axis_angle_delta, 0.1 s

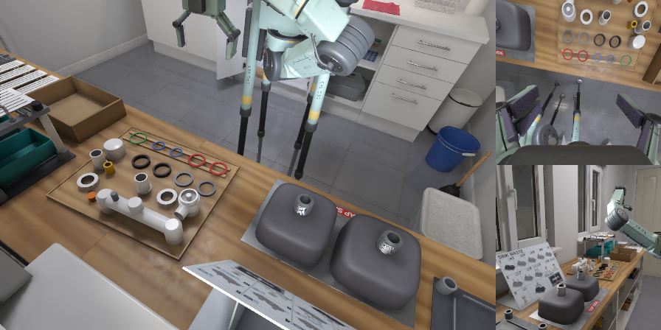R 503 -155 365, 0 0 -100, 0 -100 0, 120. Base. Camera 1117 130 659, -68 -16 -72, -31 95 7

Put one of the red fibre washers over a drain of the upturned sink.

position: 0.0 0.0 0.0
base: 1.5 -2.6 0.5
